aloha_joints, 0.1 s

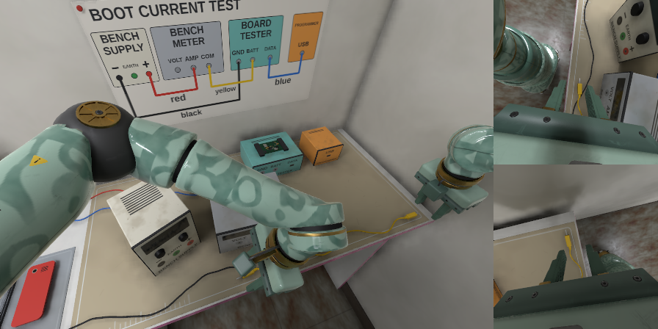R joints 99 78 -112 104 100 -87 131, 414 -485 906, 3 -18 -98, -97 -24 1, 38. L joints 97 -13 -113 97 -122 111 -7, 298 -28 908, 2 42 -91, 98 15 10, 38. Torso joints 341. Base. Head -5 46. Camera 145 -8 1378, 69 -6 -72, -9 -100 0
[1.687, -0.235, -1.968, 1.688, -2.127, 1.944, -0.124, 0.35, 1.720, 1.363, -1.963, 1.811, 1.747, -1.517, 2.286, 0.35, 0.341, 0.000, 0.000, 0.000, -0.089, 0.801]

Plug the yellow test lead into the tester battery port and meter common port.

[1.686, -0.236, -1.970, 1.684, -2.127, 1.943, -0.126, 0.35, 1.717, 1.360, -1.963, 1.805, 1.745, -1.512, 2.283, 0.35, 0.341, 0.000, 0.000, 0.000, -0.091, 0.802]
